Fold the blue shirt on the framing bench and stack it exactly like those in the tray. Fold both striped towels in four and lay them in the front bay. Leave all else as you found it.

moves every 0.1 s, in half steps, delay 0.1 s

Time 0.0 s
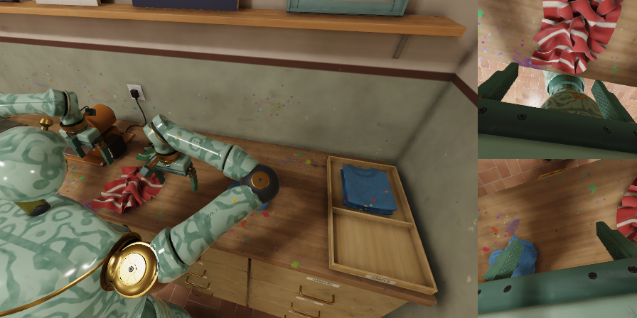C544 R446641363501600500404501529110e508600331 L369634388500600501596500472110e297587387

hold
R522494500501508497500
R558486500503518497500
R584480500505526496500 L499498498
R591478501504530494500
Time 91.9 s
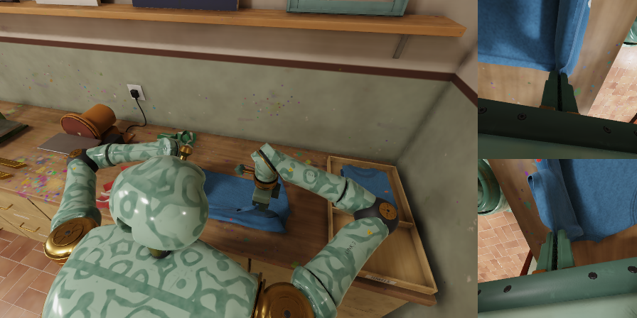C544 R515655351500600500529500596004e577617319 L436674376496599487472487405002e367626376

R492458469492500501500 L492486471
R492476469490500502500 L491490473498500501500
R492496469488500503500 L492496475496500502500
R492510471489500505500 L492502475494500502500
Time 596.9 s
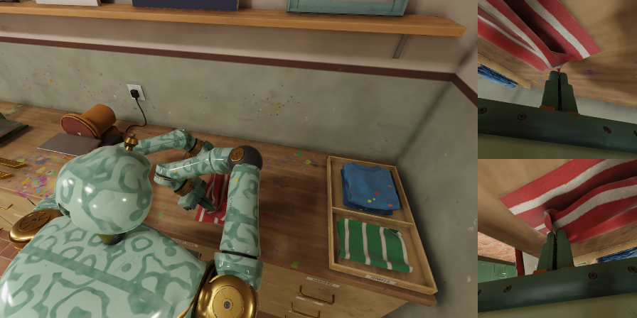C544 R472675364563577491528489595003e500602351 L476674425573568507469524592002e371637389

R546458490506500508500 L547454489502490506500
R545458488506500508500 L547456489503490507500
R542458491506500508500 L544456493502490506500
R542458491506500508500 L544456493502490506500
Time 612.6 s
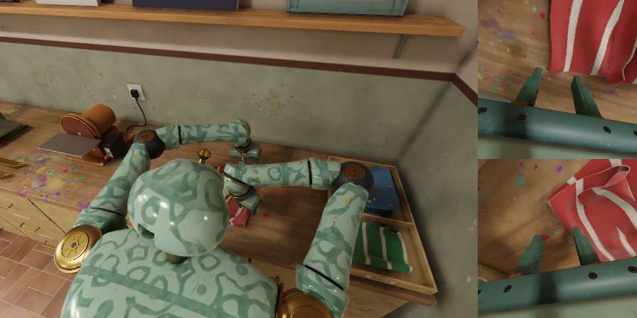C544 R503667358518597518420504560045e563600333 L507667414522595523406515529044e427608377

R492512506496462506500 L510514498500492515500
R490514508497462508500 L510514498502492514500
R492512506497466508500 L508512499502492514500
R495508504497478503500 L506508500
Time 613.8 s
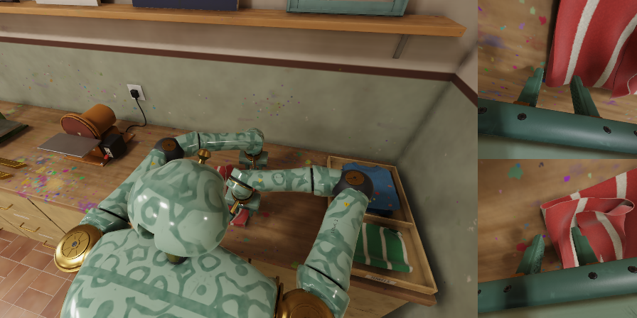C544 R501678362505598517404500528042e566608334 L510679415506597525402501520041e442612373

R499518498 L499514498
R499516498 L499514498
R500516500 L500518500
R500514500 L500516500
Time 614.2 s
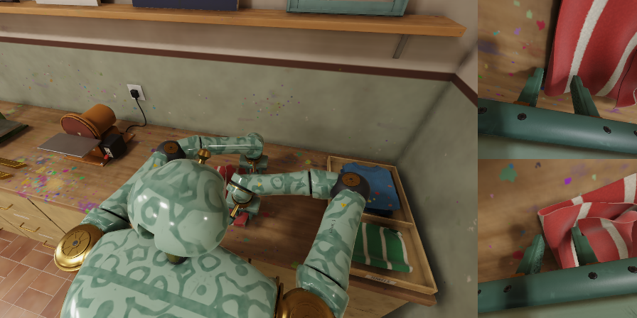C544 R501682362505598517404500528042e565611335 L510683415506597525402501520041e442615373

R499510498 L499508498
hold
hold
hold
hold
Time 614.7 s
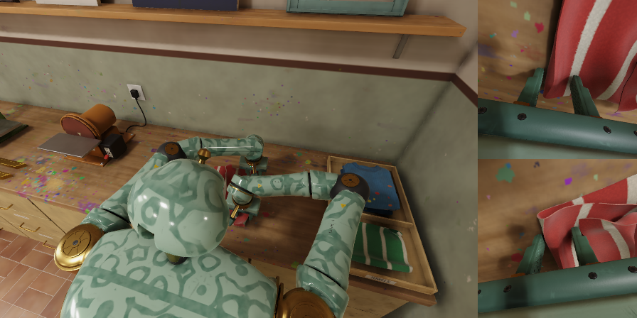C544 R501683362505598518404500528042e565612335 L511684415506597525402501520041e442617373

R497504499499500498494 L498502501500500500494
R496504500499500498488 L496502500500500500488
R496504500 L494502500
R496504500500500500492 L494502500500500500492
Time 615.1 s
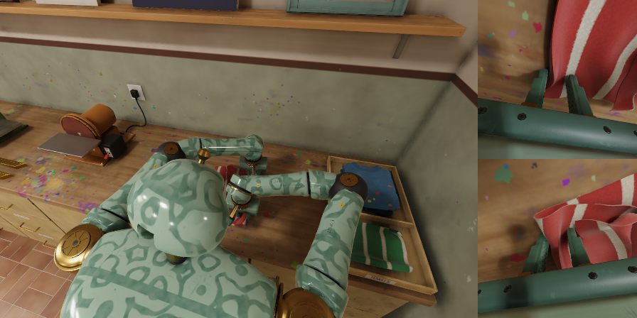C544 R500683362505598518404500528029e565612335 L510684415506597525402500520029e442616373

R494504500 L494502502
R494504500500500500495 L494502502500500500495
R494504500 L492502501
R494504500498500501493 L492502501500500500494
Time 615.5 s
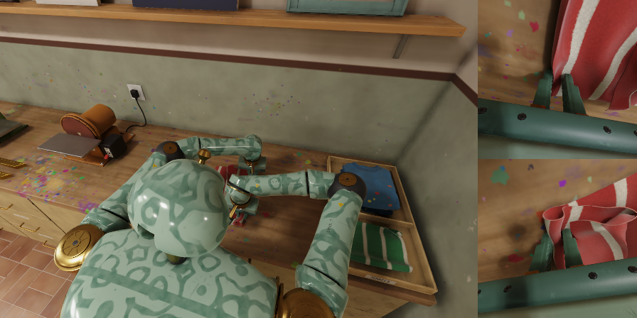C544 R499683363505598518404500528017e564612336 L509684415506597525402500520016e441616374

R494504500 L493502503
R494504500499500498493 L493502503500500500496
R494504500499500498494 L493502503
R494504500 L493502503
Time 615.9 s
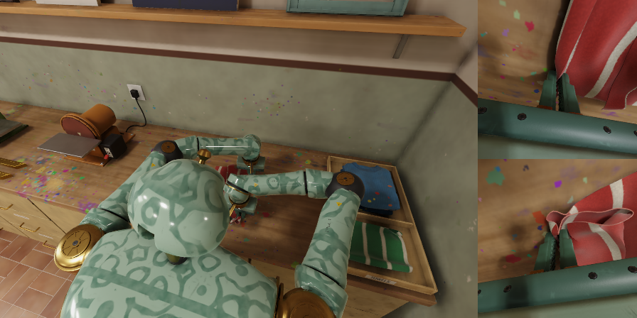C544 R498683363505598518404500528008e563612336 L508684415506597525402501520006e440616374

R494504500 L493502503
L493502503
R495504498
hold
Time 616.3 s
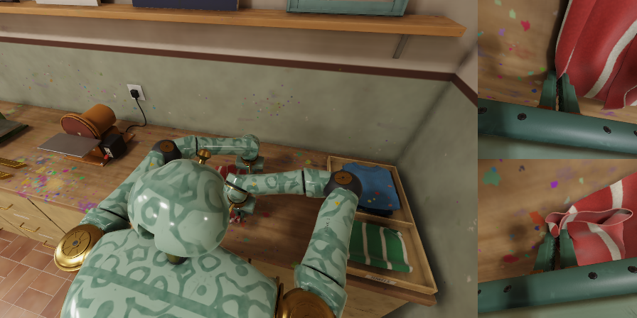C544 R497683363505598517404500528009e562612337 L507684415506597525402501520006e438616375

R499504498
hold
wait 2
R490484502 L489480505501504502500
R481464506 L482458508501508502500
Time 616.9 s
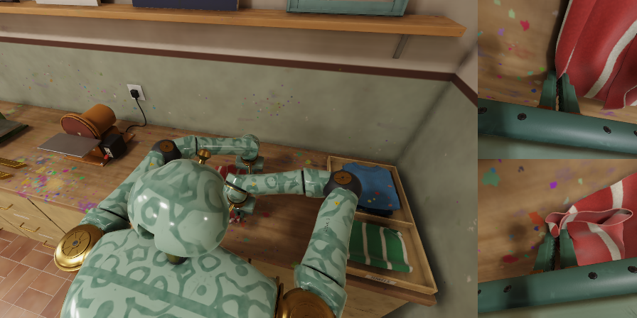C544 R497683363505598517404500528009e562612337 L507684415506597525402501520006e438616375

R475450508500500500495 L477444507502512499495
R473446507e480478504 L477442503501512497500e467464505
R465442510501500502500 L468440507499508498500e460462503
R454438515502500504500 L458436513498502496500e457462505
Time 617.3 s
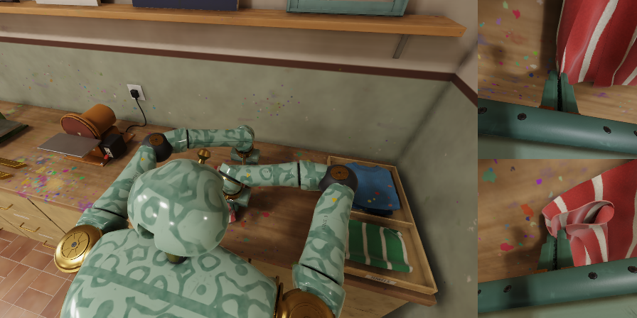C544 R491673365505598517404500528003e558608338 L502673417508596525404501528003e432610376

R448436515502500506500 L450434516498500496500
R448436515 L450434514498500496500
R450436514502500506500 L451436513498500496500
R450436514502500506500 L451436513498500494500
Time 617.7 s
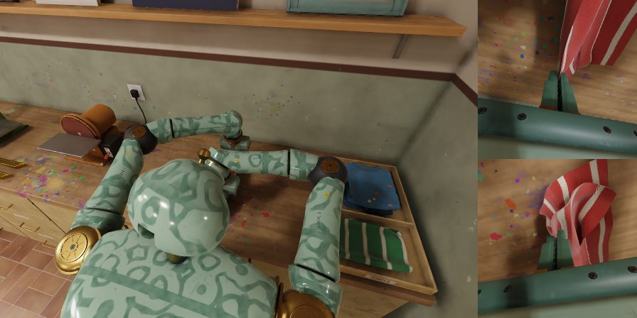C544 R481660368502598518404497528003e550602339 L492660420511596524404504528003e422603376

R453436513502500506500 L456436514498500494500
R458438513502500506500 L460438512498500494500
R461440512502500506500e481484497 L463440511498500494500e468474491
R463440511502500506500e470476495 L463440511498500494500
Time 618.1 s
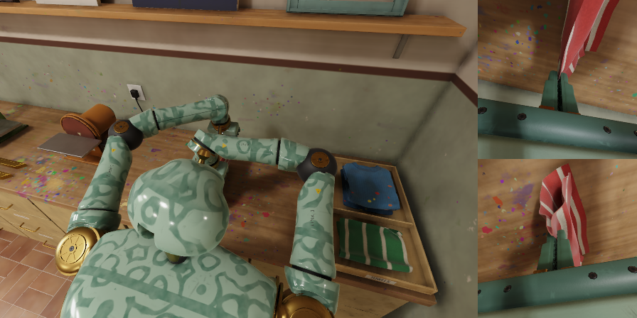C544 R472647371498598519404493528003e542595339 L483647423515596523404508528003e413598376

R461440512502500506500 L463438511498500494500
R461440512502500506500 L463440511498500494500
R462438513503500507500 L464438513500500494500
R465442510 L467444509500500494500
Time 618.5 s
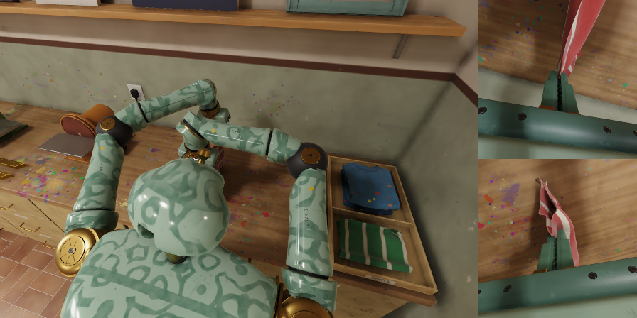C544 R464635374494598520405489528003e535590338 L475635425519596521405512528003e407593374

R477464507502500504500 L478462505
R490486502
hold
hold
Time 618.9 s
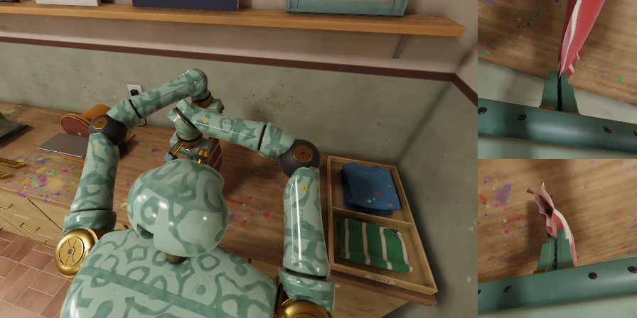C544 R460628375492597521405486528003e530586336 L472628426521596521405515528003e404592373

hold
hold
hold
hold
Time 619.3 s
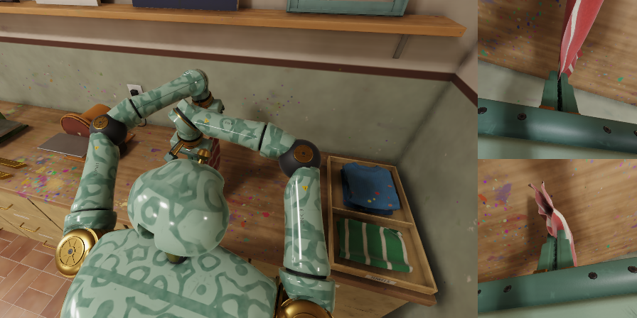C544 R460628375492597521405486528003e530586336 L472628426520596521405514528003e404592373

hold
hold
hold
hold
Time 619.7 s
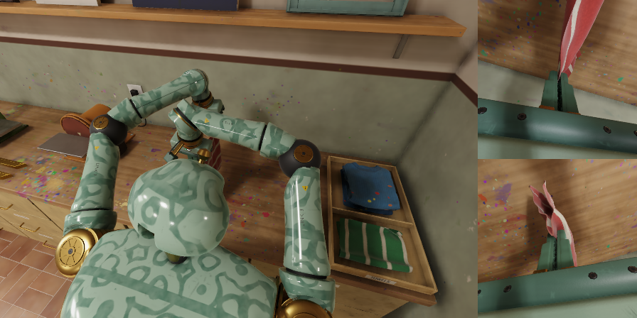C544 R460629375492597521405486528003e530586336 L472629426520596521405514528003e404592373

hold
hold
hold
hold
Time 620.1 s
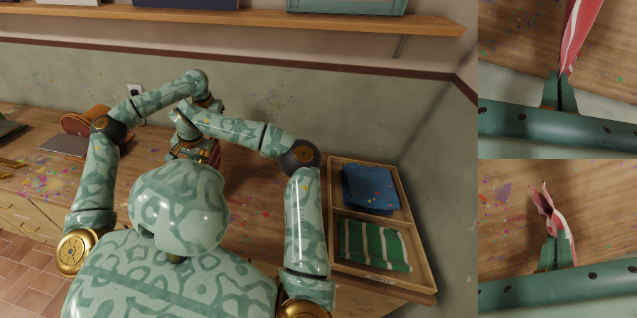C544 R460629375492597521405486528003e530586336 L472629426520596521405514528003e404592373

hold
hold
hold
hold
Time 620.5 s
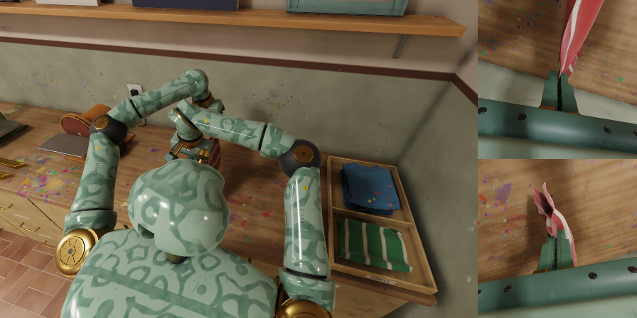C544 R460629375492597521405486528003e530586336 L472629426520596521405514528003e404592373

hold
R515508494502500504500 L515508494
R528518489502500506500 L530518490
R538522487501500508500 L540522488e525502503
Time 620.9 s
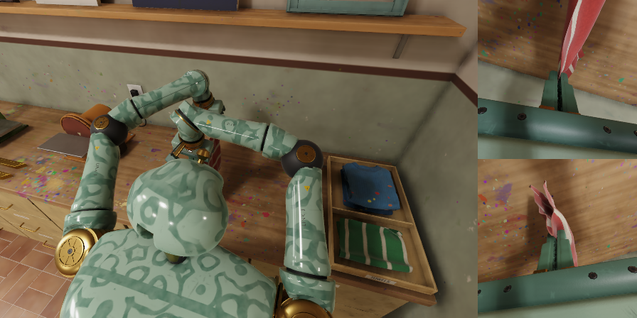C544 R462630374491597522405485528003e532587337 L473630426521596521405514528003e404592373

R539522488500500506500 L537522489e522502502
R536522487500500506500 L534520488e522502502
R534522488502500506500 L534524488
R536524487502500506500 L538526487
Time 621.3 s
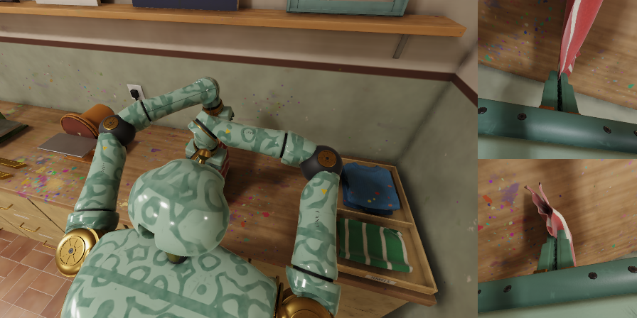C544 R469635372486596523406480528003e543591337 L481635424520596521405514528003e409593373

R536530487500500506500 L538530487501500502500
R536532487500500506500 L536530487
R536532487502500506500 L534530488501500502500
R536530487502500506500 L536532487501500502500
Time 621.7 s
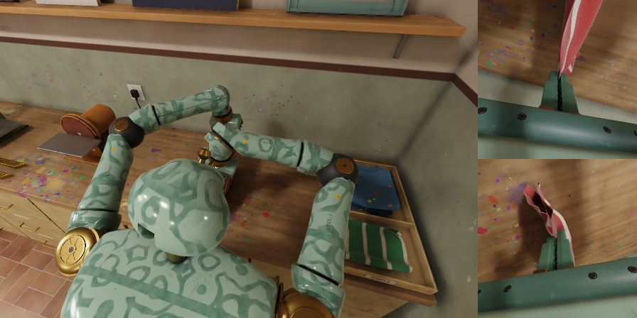C544 R477641370482595524407476527003e554596336 L489641421519596521405513528003e415595374

R534532488500500504500 L536532487502500504500
R537532489500500504500 L536532487
R536532487502500506500 L536530487501500502500
R536532487502500506500 L534532488501500502500
